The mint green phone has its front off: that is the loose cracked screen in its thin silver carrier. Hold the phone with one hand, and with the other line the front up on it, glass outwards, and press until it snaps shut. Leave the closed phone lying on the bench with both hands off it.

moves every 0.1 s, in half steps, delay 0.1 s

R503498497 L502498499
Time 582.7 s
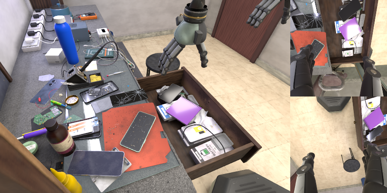C545 R627561419501600500402501481126t500425645i523574647m500574647r477574647e689484370 L531579360500600500598500519126t500576645i523426647m500426647r477426647e532490287

R499500496501500502500t500503500i500496500m500496500r500496500 L496496500t500496500i500504500m500504500r500504500
R489500494500500506500t500507500i500493500m500493500r500493500 L485492499501498497500t500493500i500508500m500508500r500508500e507492502
R474502488499502513500t500510500i500490500m500490500r500490500 L463486499500496496500t500490500i500510500m500510500r500510500e514480503
R456504485498504522500t500511500i500490500m500490500r500490500 L437476503502496495500t500489500i500510500m500510500r500510500e514482508
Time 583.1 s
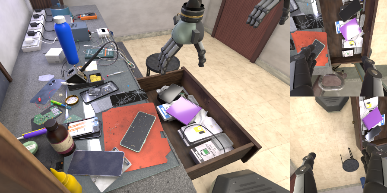C545 R625561418498600500402498481121t500429645i523568647m500568647r477568647e689484371 L528578360502600500598498520121t500571645i523432647m500432647r477432647e533489287

R443506481498504529500t500509499i500490499m500490499r500490499 L420472505503494492500t500491500i500510500m500510500r500510500e511486517
R431508477499504532500t500507499i500489499m500489499r500489499 L406470506503494490500t500492500i500504500m500504500r500504500e518478532
R429508476498504535500t500506500i500489500m500489500r500489500 L402468507503494490500i500504500m500504500r500504500e518480547
R429508476498504535500t500506500i500489500m500489500r500489500 L402466507503492492500t500502500i500501500m500501500r500501500e509494558
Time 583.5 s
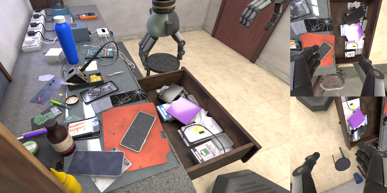C545 R610563413477597499404477485097t500440645i523555646m500555646r477555646e696489378 L510572361508600502597492524101t500560646i523442647m500442647r477442647e536485290

R429508476498504535500t500507500i500489500m500489500r500489500 L402468507503492492500t500494502i500507501m500507501r500507501
R427508477498504535500t500509500i500489500m500489500r500489500 L401468505503492492500t500501500i500502500m500502500r500502500
R427508477498504535500t500509500i500488500m500488500r500488500 L401468505503492490500t500497499
R429508476498504535500t500510500i500488500m500488500r500488500 L402468507505492492500t500494500i500502500m500502500r500502500e507530596
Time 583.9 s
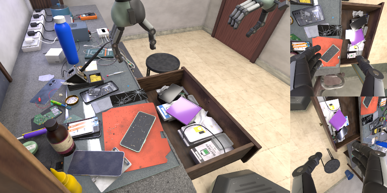C545 R593565408453588498413453488078t500447645i523542646m500542646r477542646e701498385 L488565363515599505594484530095t500559646i523445647m500445647r477445647e538484305

R428508474497504537500t500510500i500488500m500488500r500488500 L407466508505494492500t500485500i500507500m500507500r500507500e489552579
R426508475497504537500t500510500i500488500m500488500r500488500 L414468505503494492500t500500499i500499500m500499500r500499500e472572560
R426510475498504535500t500510500i500495500m500495500r500495500 L432476502502494495500t500504499e465576537
R428512474498504535500t500510500i500495500m500495500r500495500e485558516 L459486499503496497500e470562518
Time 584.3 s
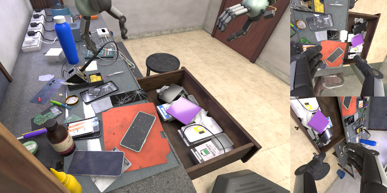C545 R577567403431573498428431492053t500457645i523528647m500528647r477528647e702510391 L468559365521597507592477533086t500552646i523448647m500448647r477448647e536494322

R428510474499506537500t500511500 L481490494e479540508
R428508474499506537500t500512499 L497492497e491520504
R428510474498504535500t500504499i500497500m500497500r500497500 L504496499500498500500e495512504
R425512477498504535500t500510498i500494499m500494499r500494499
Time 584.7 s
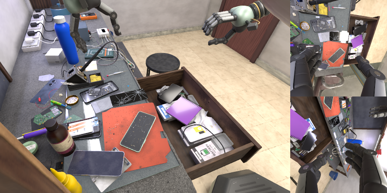C545 R560569397415553500447415496039t500469645i523525647m500525647r477525647e698522394 L464557365523597509591476534095t500557645i523445647m500445647r477445647e532502324

R424512475498504535500t500502500i500501500m500501500r500501500
R424512473499504537500t500503500i500499500m500499500r500499500
R429510476498504535500i500503500m500503500r500503500e451576484
R438510479499504530500e449566479
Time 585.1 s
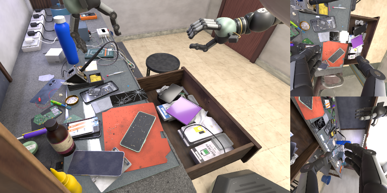C545 R543571392404530502470404499033t500473645i523523646m500523646r477523646e689539394 L463558365523597508591476535095t500557645i523445647m500445647r477445647e532502324

R451506482500504523500e457556478
R470502488500502517500e468536482
R486502492e479522489
Re492510495
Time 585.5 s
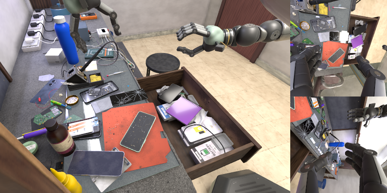C545 R533573389401515504485401501034t500473645i523525646m500525646r477525646e681550390 L463558365523597508591476534095t500557645i523445647m500445647r477445647e532502324

R503498497501500502500
hold
hold
R502498499
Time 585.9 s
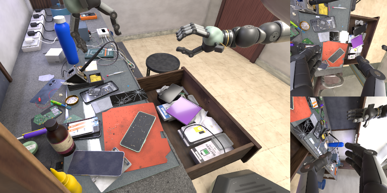C545 R532572389401514504486401500034t500473645i523525646m500525646r477525646e680551390 L464558365523597508591476534095t500557645i523445647m500445647r477445647e532502324

hold
L507496495
L509496495
hold
hold
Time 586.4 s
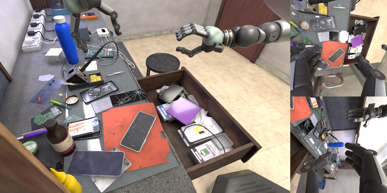C545 R532572389401514504486401500034t500473645i523525646m500525646r477525646e680551389 L464557365523597509591476534095t500557645i523445647m500445647r477445647e533501323

hold
L503500497
R503506497e495506498 L505506496e497518503
R503516497e495516498 L505516496e497528503
R502526499e495530498 L506526498e498538505
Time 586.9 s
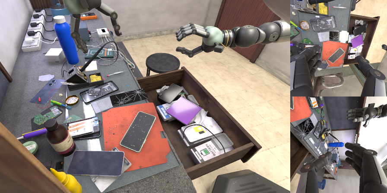C545 R532573389401514504486401500034t500473645i523525646m500525646r477525646e680552389 L464558364523597508591476534095t500557645i523445647m500445647r477445647e533502323

R502534499e495538498 L504534499e497546503
R504546499e495546498 L504544499e497550503
R503546497e495548498 L503546497e497550503
R502540499e495544498 L505540496e497548503
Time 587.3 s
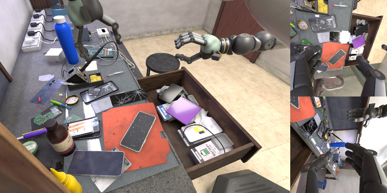C545 R532582389401514504486401500034t500473645i523525646m500525646r477525646e680559389 L464566365523597508591476535095t500557645i523445647m500445647r477445647e533509323

R502540499e495544498 L506540498e497550503
R504538499e495544498 L504538499e497550503
R503538497e497542497 L504538499e498550505
R502534499e495538498 L503534497e498548505
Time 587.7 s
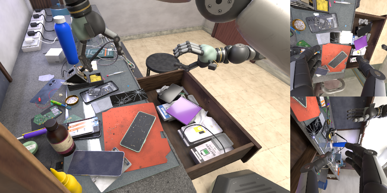C545 R532591389401514504486401500034t500473645i523525646m500525646r477525646e680569389 L464576365523597508591476534095t500557645i523445647m500445647r477445647e532518323

R502532499e495538498 L506532498e498546505
R504536499e495542498 L506536498e497546503
R503536497e497542497 L504536499e497548503
R501536497e495540498 L503534497e497548503
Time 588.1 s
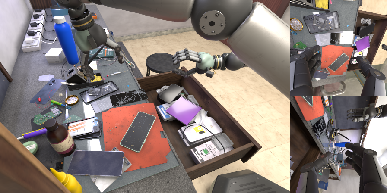C545 R532599389401514504486401500034t500473645i523525646m500525646r477525646e680577389 L464584365523597508591476534095t500557645i523445647m500445647r477445647e533526323

R501536497e495540498 L503536497e497548503
R504536499e497540499 L504536499e498548505
R504536499e497540499 L504536499e498548505
R502534499e495538498 L506534498e497546503
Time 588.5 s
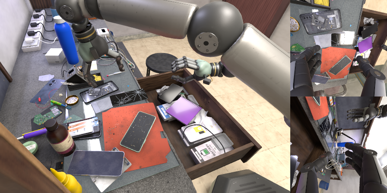C545 R532608389401514504486401500034t500473645i523525646m500525646r477525646e680586389 L464593364523597508591476535095t500557645i523445647m500445647r477445647e532535323

R502538499e495540498 L505538496e497548503
R502538499e495542498 L503538497e497550503
R502536499e497542497 L504536499e497550503
R503536497e497542499 L504536499e498550505
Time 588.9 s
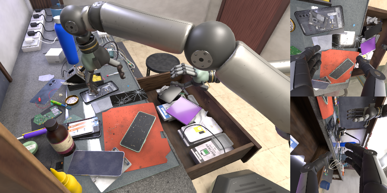C545 R532617389401514504486401500034t500473645i523525646m500525646r477525646e680594389 L464602364523597508591476534095t500557645i523445647m500445647r477445647e532543323

R503534497e497540499 L503534497e498550505
R502526499e497534499 L503526497e498548505
R502514499e496522500 L503516497e498536505
L504504499e498520505
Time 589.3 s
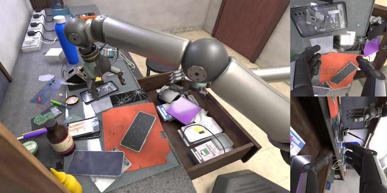C545 R532624389401514504486401500034t500473645i523525646m500525646r477525646e680602389 L464609364523597509591476534095t500557645i523445647m500445647r477445647e533552323

Le497510503
hold
hold
R499506498 L504508500500498500500
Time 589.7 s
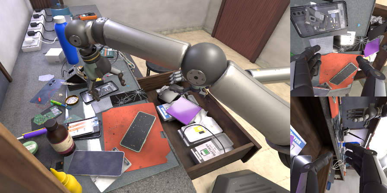C545 R533625389401514504486401500034t500473645i523525646m500525646r477525646e680603389 L464610364523597508591476534095t500557645i523445647m500445647r477445647e533553323

R497514499 L508516503500496500500
R496516500 L511530506500490500500
R494516500 L512540510501488502500e497494486
R493516498 L510544509501490502500e494498485
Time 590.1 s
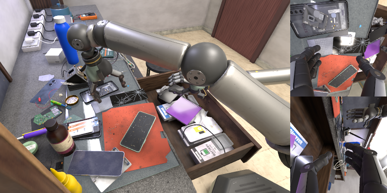C545 R532627389401514504486401500034t500473645i523525646m500525646r477525646e679605389 L465614366523597509589476538095t500557645i523445647m500445647r477445647e533553323

R495512498500502500500 L507536506502492499500e495506491
R499506498 L505528502e493510498
L504522500500498500500
L504516499
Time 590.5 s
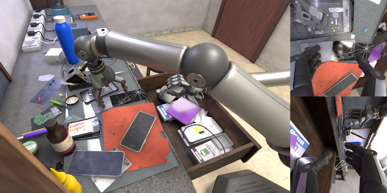C545 R530630389401514504486401501034t500473645i523525646m500525646r477525646e678607388 L466622367522597511587475543095t500557645i523445647m500445647r477445647e532552320

L504516499
hold
Lm500499500r500499500
L503514497i500499500
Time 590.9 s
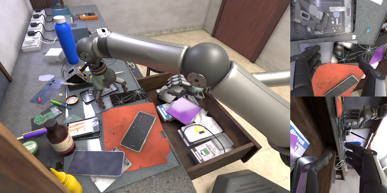C545 R531630389401514505486401500034t500473645i523525646m500525646r477525646e678607388 L466624368520597510587478544095t500557645i523445647m500445647r477445647e532552320

Li500499500
Li500498500
L506512500i500498499m500498499
L511512500r500498500
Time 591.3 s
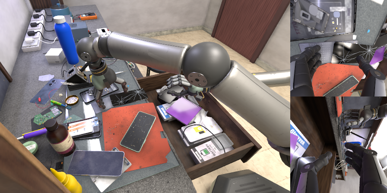C545 R530630389401514505486401501034t500473645i523525646m500525646r477525646e677607387 L466624368519598510587478544095t500557645i523445647m500445647r477445647e532552321

L516512502
L519510506
L519510506m500501501
L515510505r500502501
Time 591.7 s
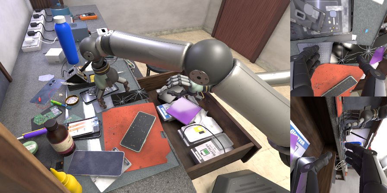C545 R530630389401514505486401501034t500473645i523525646m500525646r477525646e677607388 L468624369519598509587479544097t500557645i523442646m500442646r477442646e533550320

Li500502501r500503501
Lm500502501
Lm500503501r500504502
Lr500505502
Lm500503501
L511512500m500504501r500505501
L519512504504502494500i500501500r500506502
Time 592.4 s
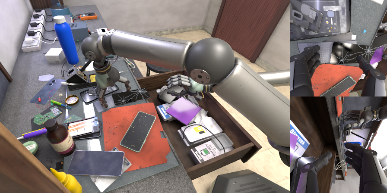C545 R530630389401514505486401500034t500473645i523525646m500525646r477525646e677607388 L469624369519598510587479544097t500557645i523444647m500443646r477442646e533550320

L524510508504504494500
L529510508502506495500
L531512509
L531512509502504495500i500499500
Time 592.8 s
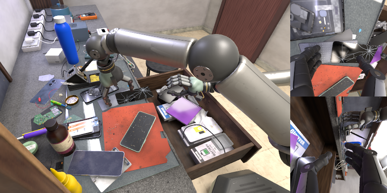C545 R530630389401514505486401500034t500473645i523525646m500525646r477525646e677607388 L473624371520598509588478541094t500558645i523445647m500446647r477445647e535547320

L526510507504504494500r500502501
L519510506504504494500m500499500
Lr500501500
Lm500498500r500500501
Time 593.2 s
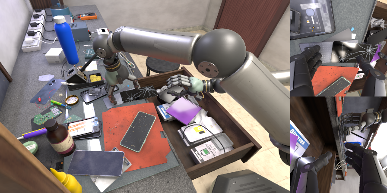C545 R530630389401514505486401500034t500473645i523525646m500525646r477525646e677607388 L477624374520598509589478539094t500558645i523444647m500446647r477446647e537544319

L506512498r500499500
Lm500498500
Lm500498500
Rt500501500i500499500m500499500r500499500 Lm500498500
R497500499t500504500i500496500m500496500r500496500 L506510498r500499500
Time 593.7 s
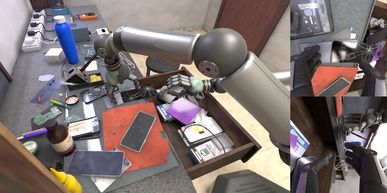C545 R530630389401514505486401500034t500473645i523525646m500525646r477525646e677607388 L478624374520598509590478539095t500558645i523444647m500445647r477445647e537544319

R494500496500498500500t500505499i500498500m500498500r500498500 L511510500m500498500
R491502493t500500501i500500501m500500501r500500501 L516510502502502495500i500501500m500498500
R491502493499498503500t500502500i500498500m500498500r500498500 L519510506502504495500r500500501
R491502493t500506498i500496499m500496499r500496499 L522510507502504495500r500501501
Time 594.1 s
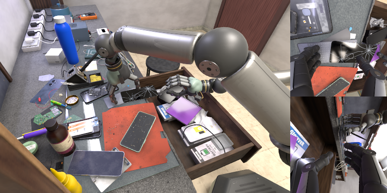C545 R529630389401514504486401500029t500476644i523523646m500523646r477523646e676607387 L479624374520598509590478539097t500557645i523443646m500443646r477443646e537543319

R490502495t500501500i500499500m500499500r500499500 L522510507502504495500r500502501
R492500495t500504500i500498500m500498500r500498500 L517510504
R493500494501498502500t500508498i500496499m500496499r500496499 L513510501m500502501r500503501
Rt500499501i500500501m500500501r500500501 L510510498502502495500r500504501
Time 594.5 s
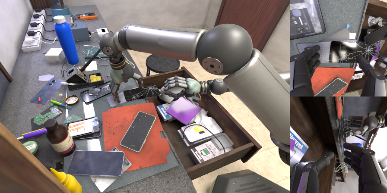C545 R527631387401513503487401501025t500479644i523521646m500521646r477521646e674608385 L482624376520598508591479537098t500557645i523444646m500442646r477442646e538542319

R500498500500500500500i500501500m500501500r500501500 Lm500503501
R500498500
Ri500501500m500501500r500501500 Lm500504500r500505501
hold
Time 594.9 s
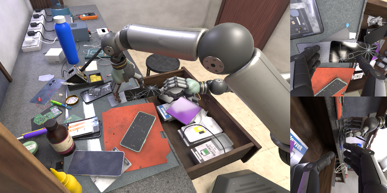C545 R526631387401512503488401501024t500479645i523521646m500521646r477521646e673609385 L483624376519598508591479536098t500557645i523444646m500442646r477442646e539542319

R493500498 L506510498
R481500496 L508510499m500503501r500504502
R471500496500498500500 L511510500502502495500m500500501
R466500496 L511510500m500499500
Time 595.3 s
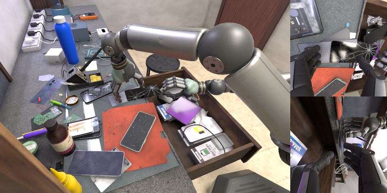C545 R524631387401512503488401501025t500478645i523521646m500521646r477521646e671609383 L483624376520598508591479536094t500557645i523444646m500445646r477444646e539541319

R467502498500498500500 L509510501
R473504497e470526471 L509510501
R487504499e481534479 Lm500499500r500505501
Re496526489 L506510498504502494500
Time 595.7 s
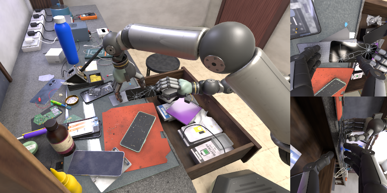C545 R517632386401512501488401500025t500478645i523521646m500521646r477521646e664611378 L484624377520598508591479535095t500558645i523444646m500445647r477443647e539541319

R502500499 Lr500505501
hold
hold
hold
hold
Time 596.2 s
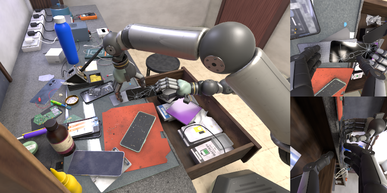C545 R517632386401512501488401500025t500478645i523521646m500521646r477521646e664615377 L484624377520598508591479535095t500558645i523444646m500445647r477444647e539541319

hold
Lm500499500
hold
R502498499
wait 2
R504502499 Lm500498500
R504506499
R504508499
R502508499
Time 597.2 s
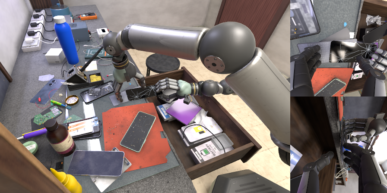C545 R517633386401512501488401500025t500478645i523521646m500521646r477521646e664615377 L484624377520598508591479535095t500558645i523444646m500444647r477444646e539541319

hold
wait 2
R503500501
R505500502i500499500
R505500502m500499500
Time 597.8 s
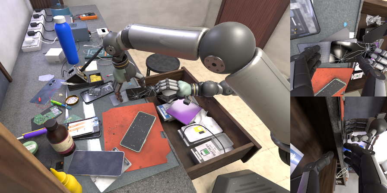C545 R517634386401512501488401500026t500478645i523522647m500522647r477521647e664616377 L484624377520598508591479535095t500558645i523444646m500444647r477444647e539541319

R505498502r500499500
Lm500497500
Ri500498500
hold
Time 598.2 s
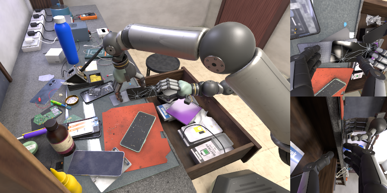C545 R518634387401512501488401500026t500478645i523522647m500522647r477521647e665616377 L484624377520598508591479535095t500558645i523444646m500444647r477444646e539541319

hold
R502500499500498500500i500498499m500498500
R502500499500496500500
hold
hold
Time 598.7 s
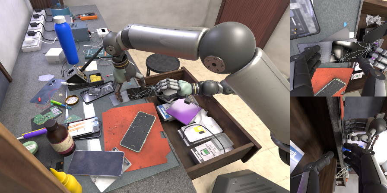C545 R518634387401512500488401500025t500478645i523521647m500521647r477521647e665616377 L484624377520598508591479535096t500558645i523444646m500444647r477444647e539541319

Rm500499499
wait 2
R501494497
R501490497t500502500i500499500r500498500
R500486500t500505500m500501500r500495500
R499486503i500501500m500501500r500495500
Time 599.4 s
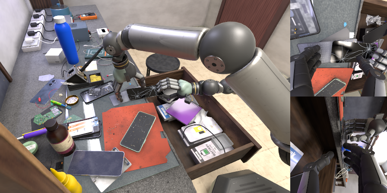C545 R518633387401512499488401500024t500479645i523520646m500521646r477520647e665615377 L484624377520598508591479535096t500558645i523444646m500444647r477444647e539541319

R498488501t500505500r500495500
R500490500t500505500r500495500
Rt500505500r500495500
R502496499t500505500r500495500 Lm500496499
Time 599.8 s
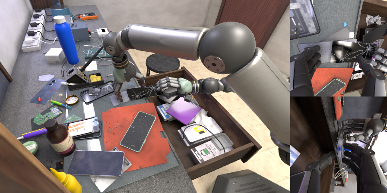C545 R517631387401512499488401500020t500484645i523521646m500521646r477514647e665614378 L484624377520598508591479535096t500558645i523444646m500444647r477444647e539541319

Rt500505500r500494500
Rt500505500r500494500
R500500500t500505500r500494500 Lm500498500
Rt500503500r500495500
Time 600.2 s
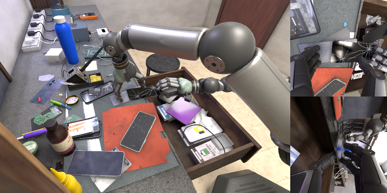C545 R517631387401512499488401500015t500489645i523521646m500521646r477508647e665614378 L484624377520598508591479535098t500558645i523444646m500442646r477444646e539541319

Rt500505497i500497499m500498499r500497498
Rt500512493i500493498m500494498r500493495 Lm500500501
Rt500520489i500489497m500489497r500488494 Lm500501501r500504502
Rt500519489i500490497r500487493
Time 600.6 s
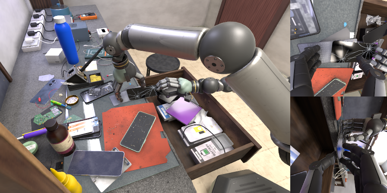C545 R517631387401512499488401500008t500492644i523517645m500518645r477509647e665614377 L484624377520598508591479535098t500557645i523444646m500442646r477445647e539541319

Rm500493498r500484493 Lm500501500
Rt500517491i500496499m500496499r500482493 Lm500501500r500503501
Ri500496499m500497499r500481492 Lm500501500
R502502499 Lm500501500r500502501
R501504497
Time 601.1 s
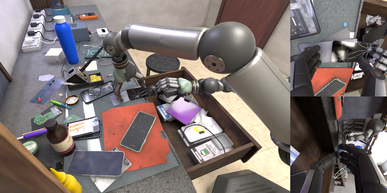C545 R517631387401512500488401500000t500495643i523511644m500511643r477509647e665614377 L484624377520598508591479535097t500558645i523444646m500443647r477445647e539541319

R501506497
R501508497 Lm500501500
hold
Lr500501501
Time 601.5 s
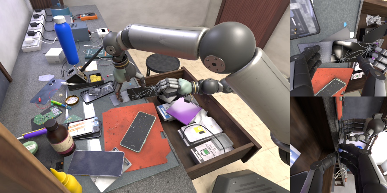C545 R517632387401512500488401500000t500495643i523511644m500511643r477510647e665615377 L484624377520598508591479535096t500558645i523444646m500444647r477445647e539541319

Lr500501500
hold
Ri500495498m500496499r500480491
R502502499 L501512497
L498514494502498495500r500501501
L490514491
L479514484502496495500i500499500r500499501
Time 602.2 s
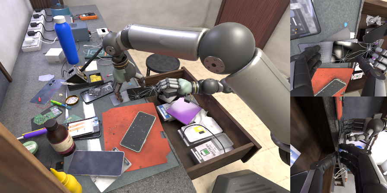C545 R517632387401512500488401500000t500495643i523511644m500511644r477510647e665615377 L484624377520598508591478535094t500558645i523445647m500446646r477446646e539541319

L468512478502494495500
R502504499 L460512474502492495500i500498500m500496500r500493500
R507506502 L458512473502492495500r500491500
R519506504 L458510475500492496500i500497500m500495500r500489499
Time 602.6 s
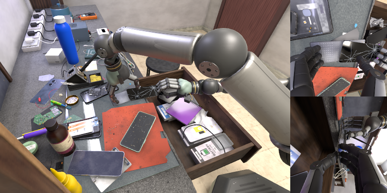C545 R517632387401512500488401500000t500495643i523511644m500511644r477510647e665615377 L477624374520597510589478539093t500558645i523445647m500447647r477452647e537544319

R550506513 L469510480500494496500m500495500r500488499
R574506521t500516492r500479491 L477508485501494497500m500495500r500488499
R565504518e561504537 L487506488i500499500m500497500r500489499
R535500508i500492497r500483492 L492506490503498497500i500501500m500499500r500493499
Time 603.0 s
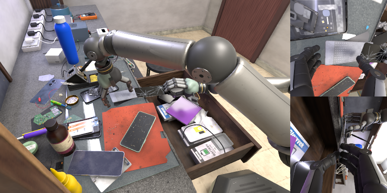C545 R528633390401512500488401500000t500494644i523513644m500510644r477506646e674617383 L470624370520597510587478543096t500558645i523443647m500444647r477443647e534548320

R511498500t500517491r500486493 L495506491i500501500
Lr500496499
R502498499
hold
hold
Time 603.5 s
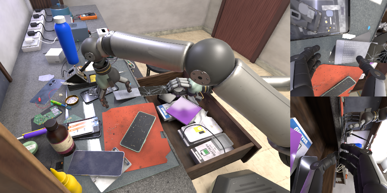C545 R531633391401512499488401500000t500494644i523513644m500510644r477506646e679616386 L469624370520597510587477543095t500557645i523444647m500444647r477443646e533549319

Lr500497500
L503498497
L503482497
R499496496 L504464499r500499500
R495492491 L508448499502502499500r500502500
